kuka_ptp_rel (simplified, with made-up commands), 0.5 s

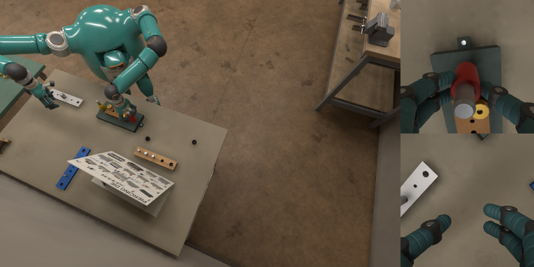R joints 78 113 -52 131 115 -89 36, 294 -368 1068, 0 0 -100, 100 8 0, 38, tips 0 -28 146, 12 27 147, -12 27 147. L joints 113 29 -95 85 -72 74 21, 454 -31 950, -1 1 -100, 59 -81 -2, 25, tips 0 21 145, 12 -21 147, -12 -21 146. Torso joints 473. Base. Camera 1140 157 1983, -38 13 -92, 37 93 -2

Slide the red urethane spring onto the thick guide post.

R: GRIP(38.0)
L: PTP_REL {A1 -0.81, A2 -0.31, A3 -0.46, A4 0.06, A5 -0.76, A6 -0.79, A7 0.22}
L: GRIP(24.7)
L: SET_thumb({thumb_x 0.0, thumb_y 11.2, thumb_z 3.4})
L: SET_index({index_x 0.0, index_y -8.7, index_z 2.4})
L: SET_middle({middle_x 0.0, middle_y -7.9, middle_z 2.1})
